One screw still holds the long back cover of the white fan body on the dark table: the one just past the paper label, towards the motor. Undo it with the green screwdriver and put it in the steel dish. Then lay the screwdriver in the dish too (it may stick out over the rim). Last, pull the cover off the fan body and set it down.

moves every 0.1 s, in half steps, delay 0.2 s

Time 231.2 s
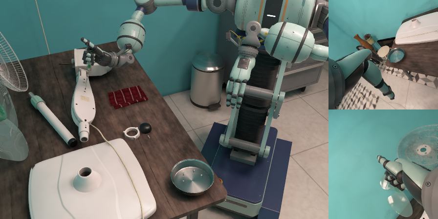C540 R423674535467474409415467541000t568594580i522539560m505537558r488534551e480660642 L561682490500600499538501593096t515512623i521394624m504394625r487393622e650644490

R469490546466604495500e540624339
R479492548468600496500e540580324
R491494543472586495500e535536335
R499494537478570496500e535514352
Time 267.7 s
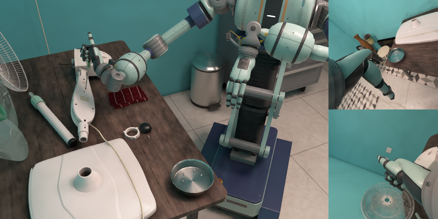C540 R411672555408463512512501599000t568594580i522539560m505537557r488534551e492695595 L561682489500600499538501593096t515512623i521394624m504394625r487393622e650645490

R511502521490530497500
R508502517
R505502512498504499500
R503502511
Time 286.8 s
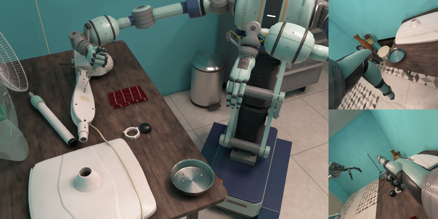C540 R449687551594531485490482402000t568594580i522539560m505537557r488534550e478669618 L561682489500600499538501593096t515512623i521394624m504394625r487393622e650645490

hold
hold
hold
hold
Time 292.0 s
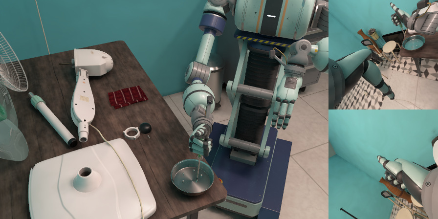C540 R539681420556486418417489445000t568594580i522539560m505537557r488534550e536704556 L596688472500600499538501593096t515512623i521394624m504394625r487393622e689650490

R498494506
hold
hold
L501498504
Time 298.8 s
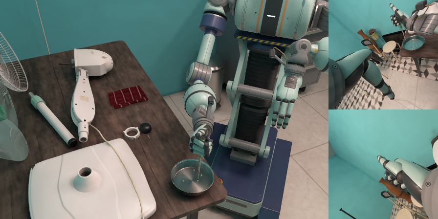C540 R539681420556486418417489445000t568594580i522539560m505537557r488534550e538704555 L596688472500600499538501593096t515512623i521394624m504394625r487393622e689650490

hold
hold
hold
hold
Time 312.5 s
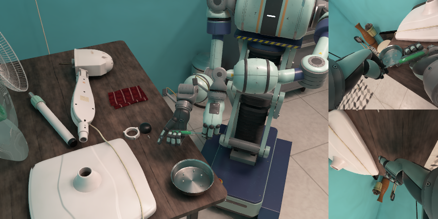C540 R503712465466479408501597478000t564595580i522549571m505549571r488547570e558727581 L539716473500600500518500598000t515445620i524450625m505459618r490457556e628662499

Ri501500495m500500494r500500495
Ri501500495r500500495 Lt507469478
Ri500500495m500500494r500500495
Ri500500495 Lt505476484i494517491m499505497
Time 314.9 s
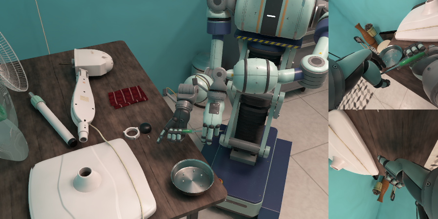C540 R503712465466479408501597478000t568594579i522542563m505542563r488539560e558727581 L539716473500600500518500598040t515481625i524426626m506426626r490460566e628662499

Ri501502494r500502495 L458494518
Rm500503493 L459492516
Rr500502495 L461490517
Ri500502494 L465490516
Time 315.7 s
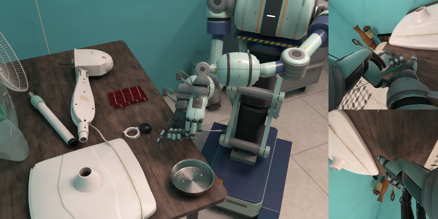C540 R503712465466479408501597478000t568594579i522541563m505541562r488539559e558727581 L525714478500600500518500598040t515481625i524426626m506426626r490460566e614661509

hold
Rm500503493 L501498504t500497500i500503500m500502500
L501498504t500494500i500506500m500506500
Ri501503494 L501498504t500491500i500509500m500509500
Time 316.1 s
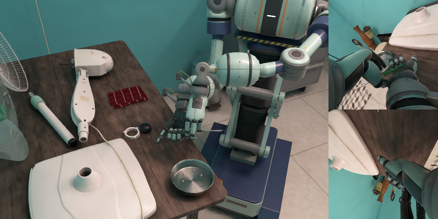C540 R503712465466479408501597478000t568594579i522541562m505541562r488538559e558727581 L524714477500600500518500598040t515481625i523426626m506426626r490460566e613661509

Lt500489500i500511500m500511500
Lt500489500i500506500m500506500
Lt500498500i500506500m500506500
Lt500495498i500504499m500503499
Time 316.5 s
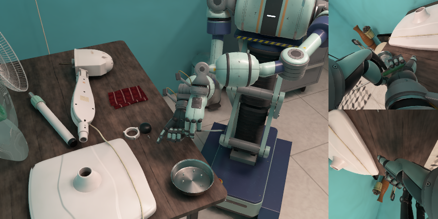C540 R503712465466479408501597478000t568594579i522541562m505541562r488538559e558727581 L524714478500600500518500598020t515471625i524437626m506436626r490460566e613661509

Lt501484494i499509496m500507496r500500498
Lt502473489i498513494m500510494r500500497
Lt503471489i498514495m499511495
Ri501502494r500502495 Lr500500497
Ri500503502m501503503r500502504 Lr500500497
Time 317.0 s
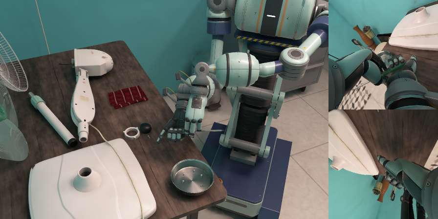C540 R503712465466479408501597478000t568594579i522541562m505541562r488538559e559727581 L524714478500600500518500598014t515469624i524439625m507440624r490460564e613661509

Ri500510519m501510519r500509520 Li497514495m500511495
Ri500517527m500520532r500515528 Lr500500497
Ri500518524m500520529r500518526
Rt498501500i500511513m499512516r500512514
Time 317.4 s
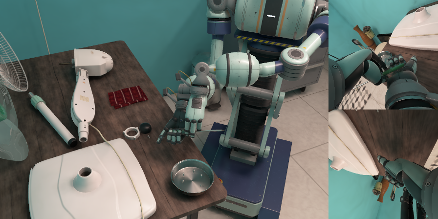C540 R503712465466480408501597478000t566595580i522545573m506545573r488542571e559727581 L524714477500600500518500598014t515468624i524438626m506440625r490459560e613661509

Ri500507505m500507506r500508506 Lt503474489i498515494r500499498
Rt498501500
Ri500502500m500502501
Lr500499499
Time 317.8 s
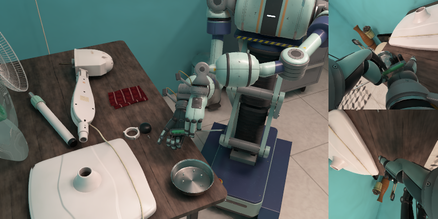C540 R503712465466480408501597478000t565596580i522560592m505562597r488558591e558728581 L524714477500600500518500598014t516468624i524439625m506440625r490459558e613661509

Rt499500500
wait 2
R499502502 L503488505502500509500
R495506503 L505480503504500518500
R485506509 L508476502503500521500e528502479
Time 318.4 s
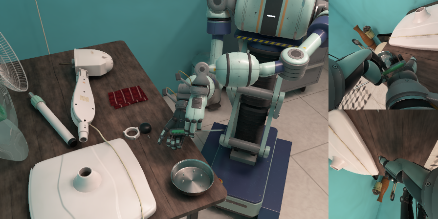C540 R503712465466480408501597478000t564596580i522561592m505563597r488559592e558728581 L524714478499600500518500598014t516468624i525438625m506440625r490458556e613661509

R469504515e463496499 L508480502503500519500
R442500522t501500500e439496503 L504486501503500513500
R420494531e439492496 L501494502
R401484538e433486495
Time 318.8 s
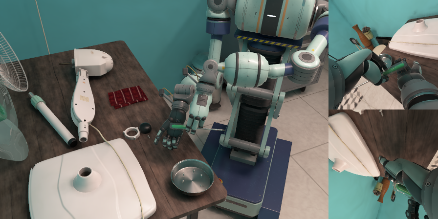C540 R498714467466480408501598478000t564596580i522561592m505563597r488559592e555728583 L525709477485599503518500598014t516468624i525439625m506440625r490458556e620661504

R399478538501498504500e421480500
R435472520510486523500e412476504
R477470502521470547500 L503500505
R498470493527460561500 L501508504
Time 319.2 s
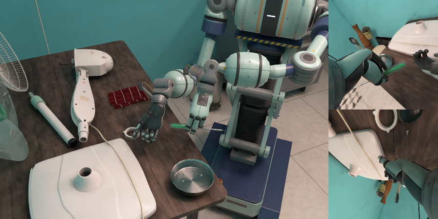C540 R478711474468480407499598479000t565596580i522561592m505563597r488559592e541727585 L524709477484599503518500598014t516468624i525439625m506440625r490458556e621661503

R502470492528456567500 L498514501
R502472494529452572500 L496522501
R502476499530450574500e405440508 L493528502
R503480503532446577500 L493534502
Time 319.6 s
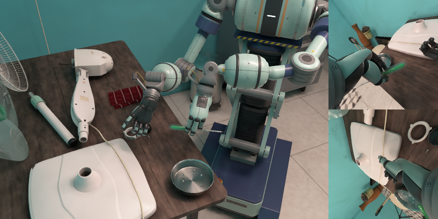C540 R479705471504493400458590492000t565596580i522561592m505563597r488559592e523721590 L523712477484599503518500598014t516468624i525439625m506440625r490458556e620662504

R502486507534444577500 L493538504
R503490511534440577500 L493540502
R504494516533438579500 L491540502
R501500521534436577500 L493538502
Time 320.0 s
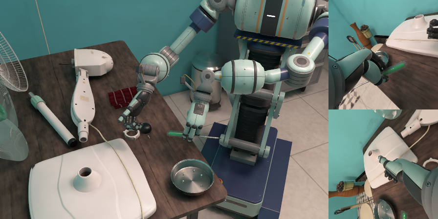C540 R481703472537530412418556485000t565596580i522561592m505563597r488559592e504708595 L521720477484599503518500598014t516468624i525439625m506440625r490458556e618666506

R500504523534434575500 L493536502t503474490i496516494r500499499
R497504526535434573500 L493534502
R496506530533436571500 L495530503
R491506533532436566500 L497524505
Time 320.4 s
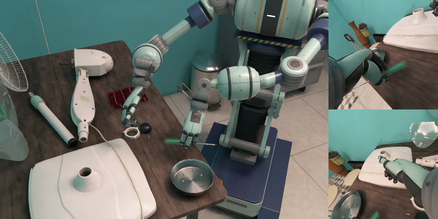C540 R481706477541573446413513452000t565596580i522561592m505563597r488559592e492694597 L519729477484599503518500598013t516468624i523439625m506440625r490457556e615671510

R491506533533436562500 L499518504
R489504532533440556500 Lt502481494i499512496m500507497
R487502532532442552500 Lt501482494
R486500531529444547500 L505498503
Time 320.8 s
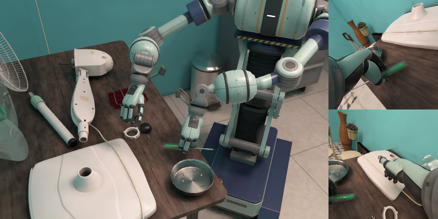C540 R478708484515597482444493417000t565596580i522561592m505563597r488559592e486684597 L517734477484599503518500598014t516468624i522439625m506440625r490457556e613673513

R484498529527450540500 Li499511496
R492498516517470523500e500482475
R498498508e504494478 L503496505
Le487494511
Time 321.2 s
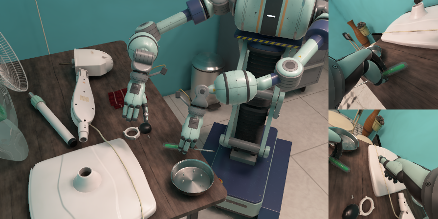C540 R474709491485599503480500402000t565596580i522561592m505563597r488559592e483678597 L518734477484599503518500598014t515469624i523439625m507440625r490457556e613674513

hold
hold
L505502503
L505510503
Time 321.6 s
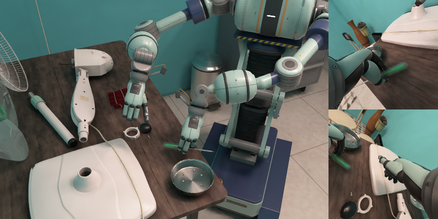C540 R473709491484599504482501402000t565596580i522561592m505563597r488559592e483676597 L517734477484599503518500598014t515469624i524440625m507440625r490457556e613673513

L503512505t503481493m499507497
R501498502 L503510505
L505506503
L505504503
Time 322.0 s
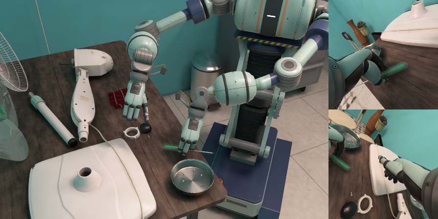C540 R473709491484599504482501402000t565596580i522561592m505563597r488559592e483676597 L517737477484599503518500598014t515469624i524440625m507439625r490457556e612674513

L505502503
L505502505
hold
hold
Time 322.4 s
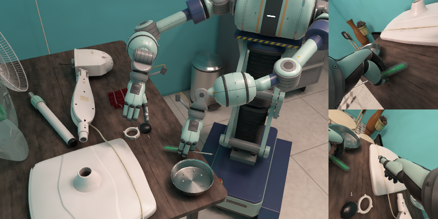C540 R473709491484599504482501402000t565596580i522561592m505563597r488559592e483676596 L517738477484599503518500598014t515469624i524439625m507439625r490457556e612675514

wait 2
L503502503t504481494
L505508503
L505508505
L505506505
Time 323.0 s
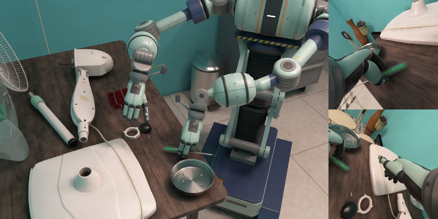C540 R473709491484599504482501402000t565596580i522561592m505563597r488559592e483676596 L517739477484599503518500598014t515469624i524439625m507440625r490457556e612675514

L505504505
L505502505
hold
hold
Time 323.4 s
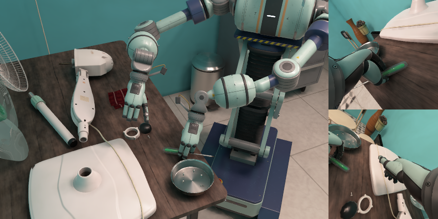C540 R473709491484599504482501402000t565596580i522561592m505563597r488559592e483676596 L518741477484599503518500598014t516469624i524439625m507440625r490457556e612676515

Lt502490498i499505499m500504499
Lt499500500i500501500m500501500
L505496503t500501500i500499500m500499500
L503496503
L503496503t500500499i500499500m500498500
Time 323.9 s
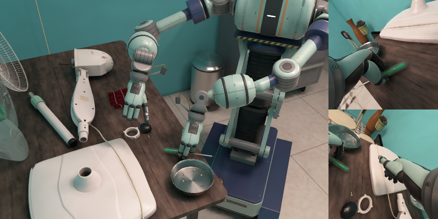C540 R473709491484599504482501402000t565596580i522561592m505563597r488559592e483676596 L518741477484599503518500598016t515471625i524439625m507439625r490457556e612676515

Li500498500
Lt500504500i500494500m500494500
Lt500506500i500493500m500491500r500502505
Lt500505500r500501505
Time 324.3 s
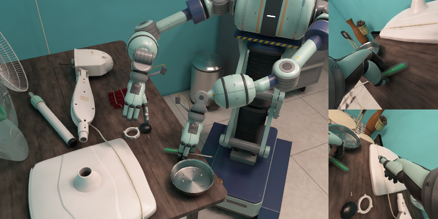C540 R473709491484599504482501402000t565596580i522561592m505563597r488559592e483676596 L517741477484599503518500598019t515472624i524437625m507437625r490457556e612676515

Rt501499501i500500502 Lt500502500i500497500m500497500r500501505
Rt510484511i500504515m500502505r500499500 Lr500501505
Rt509453530i500518530m500512517r500495496 Lr500501505
Rt485424542i501537529m501529525r501486485 Lr500501504
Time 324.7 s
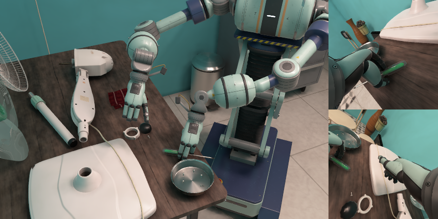C540 R473709491484599504482501402000t565595580i522562594m505563598r488559592e483676596 L517741477484599503518500598032t515477624i524431625m507429625r490458561e612676515

Rt444409533i502536516m502537521r501484480
Rt444435516m501527509r502487484
Rt461463500i501510498m501516502r501495490
Rt486487497i500504499r501499494
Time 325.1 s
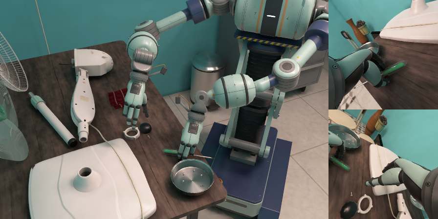C540 R473709491484599504482501402073t541510626i523600626m506596625r489544575e483676596 L517741477484599503518500598031t515477624i524430625m507430625r490459565e612676515

Rt495495498r500499495
hold
Rt499502500i500499500m500499500
Rt499505502i500496501m500496500 L505488505
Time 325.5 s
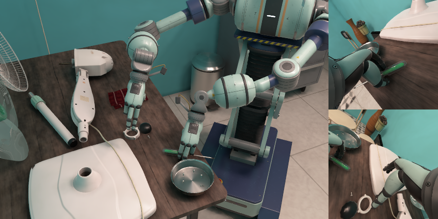C540 R473709491484599504482501402096t516487623i524605624m506606625r490541567e483676596 L517741477484599503518500598031t515477624i524430625m507430625r490460566e612676515

Rt500508502i500493501m500492500 L505476505
Rt500510501i500493499m500490500 L507456504
Rt500511500i500495498m500489500 L512438503
Ri500497498m500489500 L531424502e530468466
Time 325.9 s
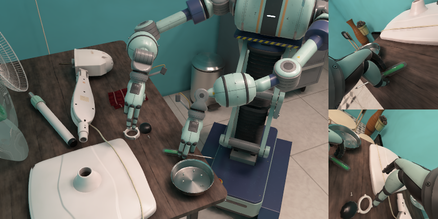C540 R473709491484599504482501402090t515493624i523596627m506600625r490540566e483676596 L518738477484599503518500598031t515477624i524430625m507430625r490460566e612675514

Ri500496499m500489500 L558416499e557462447
R508498500499500502500t500502498i500493500m500489500 L584420495499502498500
R520498495t500505500i500490500m500490500 L605430493500508494500
R534502488498500501500t500509500i500489500m500495500 L622440491500512492500
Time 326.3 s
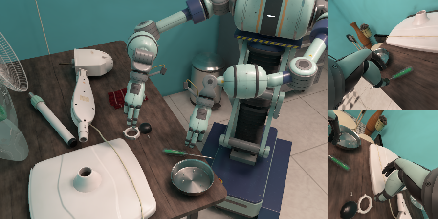C540 R473709491484599503482501402070t515503624i523590625m506586625r490540566e483676596 L526721476483599502518501598031t515477624i524430625m507430625r490460566e621668505

R543506485498498501500t500511500i500495500m500496500 L638442487499512489500e618468450
R551512480498498501500t500504500i500496500 L648446487499512487500
R558516478498498501500t500504500 L651454486499514487500
R562524477498498501500t500503500i500497500m500498500 L644464488499514489500e630480486
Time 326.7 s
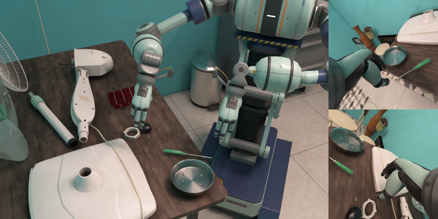C540 R481710488483599502483499402052t515513624i523580625m506579625r490540566e484678594 L554708473490599502526501597031t515477624i524430625m507430625r490460566e645662492

R562532475497498503500t501515498i500493499m500493498r500501498 L633474489499512489500e616482497
R562536475t500501500i500499500m500501500r501500500 L610482492499510489500e596484505
R562540477498498501500 L583488493498508491500
R558540478498498501500m500504501r500500501 L552494497
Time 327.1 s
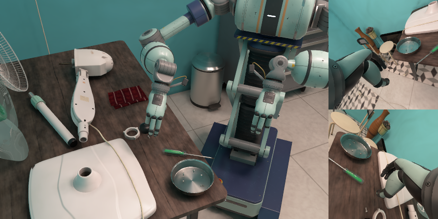C540 R494716482481598500484497401038t516521624i523575625m506574624r490540565e488683588 L583702470497600500535501594031t515477624i524430625m507430625r490460566e674656488

R553542481498500501500 L522498502501502498500
R546540483498500501500
R537532487
R525520492499498502500
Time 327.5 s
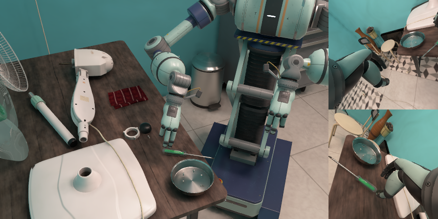C540 R506725477480598499484496401047t515516624i523577625m506578625r490540566e494689582 L593701470500600500538500593031t515477624i524430625m507430625r490460566e686654490

R513508499
hold
hold
hold
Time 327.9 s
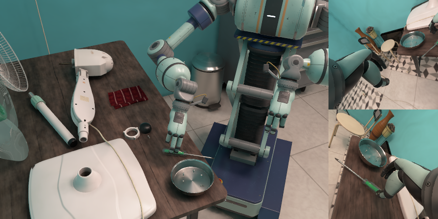C540 R510730475479598498486495401047t515516624i523577625m506578625r490540566e497692580 L593701469500600500538500593031t515477624i524430625m507430625r490460566e686654490

hold
R500514508500504500500t500503500i500499500m500499500
R500528515500508500500t500505500i500496500m500495500
R501534513t501514498i500494499m500494499r500500499
R500530506t500501500i500499500m500499500r500499500
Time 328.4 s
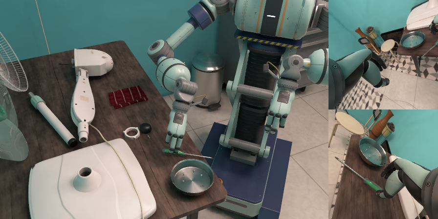C540 R510732475479598499484496401045t515517624i523577625m506577625r490540566e497692580 L593701469500600500538500593031t515477624i524430625m507430625r490460566e686654490

R501524504t499500500i501500500m500500501r500500501
R501516502t499496501m500500501r500500501
R501510502i500499500
R501506502t500499500
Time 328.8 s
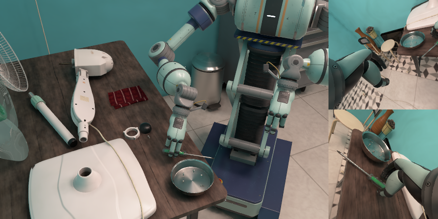C540 R510738476480598499482495402038t515522624i524574625m506574625r490540566e498695582 L592701469500600500538500593031t515477624i524430625m507430625r490460566e686654490

hold
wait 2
Rt500504500i500498500m500496500
Rt500507500i500494500m500492500
Rt500510500i500491500m500490500
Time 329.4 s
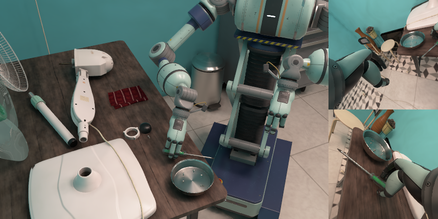C540 R510740476480598499482495402038t515520624i523573625m506573626r490540566e499696582 L592701469500600500538500593031t515477624i524430625m507430625r490460566e686654490

Rt500509500i500490500m500494500
Rt500504500i500496500m500495499
Rt500504499
Rt502515495i499495498m500492497r500500497
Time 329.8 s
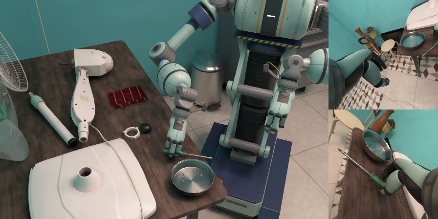C540 R510739476480598499482495402022t515528625i524565625m506564626r490540566e499696582 L592701469500600500538500593031t515477624i524430625m507430625r490460566e686654490

Rt503525491i498489496m499489495
Rt503527489i498487495m499487494r500500497
Rt503527490i498486496m499486494r500500497
Rt503524491i499487496m500487495r500500497
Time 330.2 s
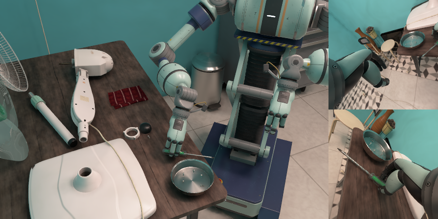C540 R510739476480598499482495402018t515531624i523564625m506563625r490540564e499696582 L592701469500600500538500593031t515477624i524430625m507430625r490460566e686654490

Rt502519494i499490497m500490496r500500497
Rt501513496i499493498m500493498r500501497
Rt501508498i499496499m499496499
Rt500505499i500497499m500497499r500501500
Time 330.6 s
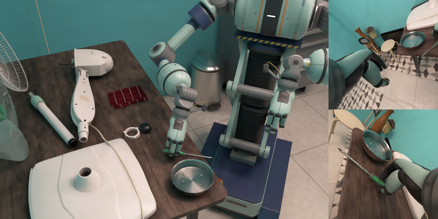C540 R510739476480598499482495402017t515531624i524564625m507562625r490540561e499696582 L593701469500600500538500593031t515477624i524430625m507430625r490460566e686654490

R501496502
R501488502r500500502
R501474502t501507498r500499502
R501458504t501507498m499496499e499482481
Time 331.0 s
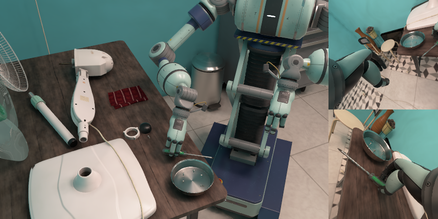C540 R510739476479598499482495402019t515529624i524564625m507562626r490541559e499696582 L593701469500600500538500593031t515477624i524430625m507430625r490460566e686654490

R502448501i500498500r500500501e498476477
R504440493498496499500t500503499m500498499
R509446480499492498500t499495502i500502501m500503501r500500505
R516456463500484494500t499495502i500502501m500502501
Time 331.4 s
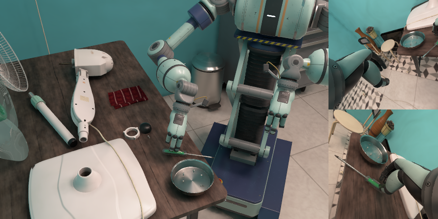C540 R510731476480598499482495402008t516537622i523561624m506558624r490541561e497692581 L592701469500600500538500593031t515477624i524430625m507430625r490460566e686654490

R524470446500478492500t500506498i499497499m500497499r500500502
R532480434498472491500t500499500i500500501m500501500r500500501
R536490425499466489500t500499501i500499501
R534496426499468489500i501501501
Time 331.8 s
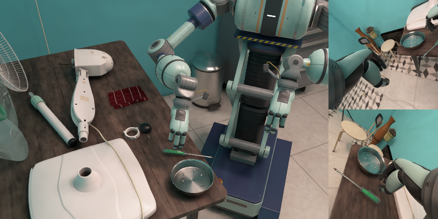C540 R513722468483599497493495400011t515534624i523561625m506559625r490541566e498688574 L592701469500600500538500593031t515477624i524430625m507430625r490460566e686654490

R519498458497482495500t500498501
R507498489
R501498504498500499500
hold
